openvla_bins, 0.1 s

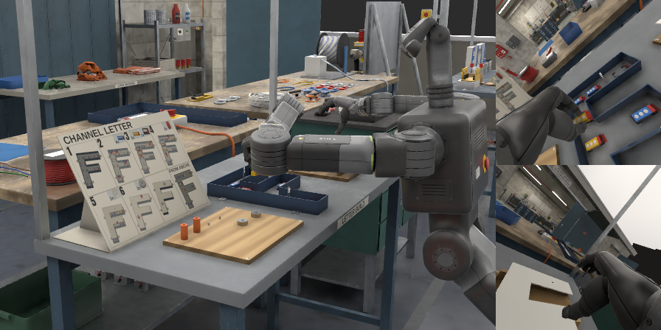R 286 -154 2191, -43 62 66, -50 -77 39, 86, tips 15 -4 124, 21 98 125, 4 97 125, -12 98 122, -28 98 106. L 27 12 1875, -3 96 26, 86 16 -49, 3, tips 15 -34 124, 16 -60 125, 7 -45 63, -10 -43 56, -22 -42 50. Base. Camera 566, 1 -97 -25

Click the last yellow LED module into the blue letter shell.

128 128 128 128 128 128 230 128 128 128 128 128 128 128 128 128 128 128 128 128 128 128 127 123 146 128 128 128 0 128 128 128 128 128 128 128 128 128 128 128 128 128 128 128 128 128 128
